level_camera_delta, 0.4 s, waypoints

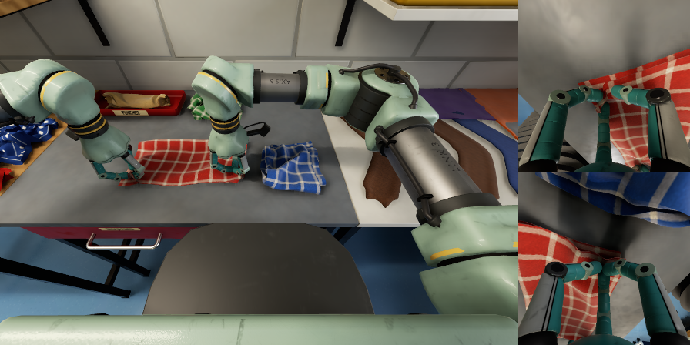R -69 412 335, 1 100 0, -21 0 -98, 1, tips 0 -12 139, 6 3 137, -6 3 136. L -346 413 321, 0 100 0, -19 0 98, 16, tips 0 21 142, 9 -5 138, -14 -8 139. Base. Head 0 52. Camera 1207, 0 79 62, 100 0 0

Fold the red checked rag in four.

R500500500500500501542t500482508i519512510m480511510 L500500500500500500550t500517506i530482510m476485509 B500501500
